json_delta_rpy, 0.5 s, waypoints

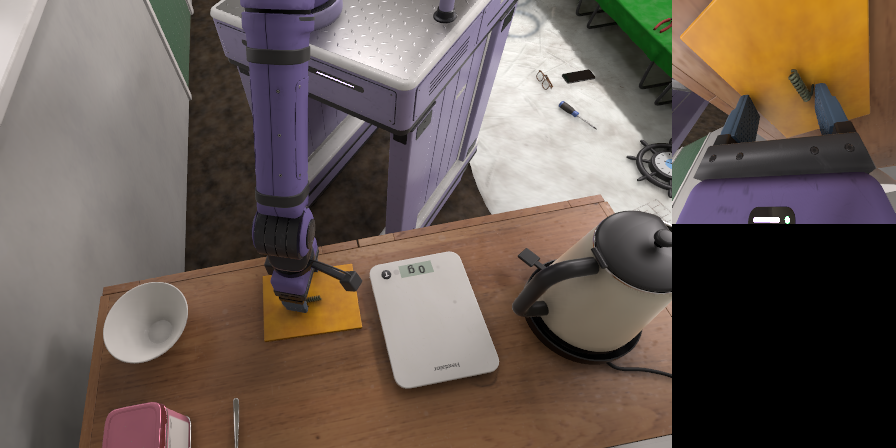R 765 316 20, 0 0 -100, 92 39 0, 70. Camera 963 590 713, -41 -36 -84, -57 82 -7

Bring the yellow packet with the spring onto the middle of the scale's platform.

{"arm": {"position": {"x": -14.2, "y": -28.4, "z": -1.2}, "rotation": {"roll": -0.3, "pitch": -0.4, "yaw": -20.2}}}
